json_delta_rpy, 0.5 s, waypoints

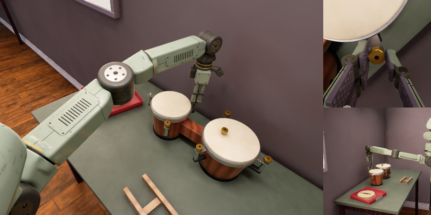R 790 -412 177, 0 0 -100, 100 8 0, 23. Base. Camera 121 -303 697, 74 4 -68, 12 -99 7

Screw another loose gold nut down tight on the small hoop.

{"arm": {"position": {"x": -0.8, "y": -0.6, "z": 0.0}, "rotation": {"roll": 0.0, "pitch": 0.0, "yaw": 9.7}, "grip": 0.32}, "base": {"forward": -0.2, "left": 0.1, "turn_left": 0.0}}
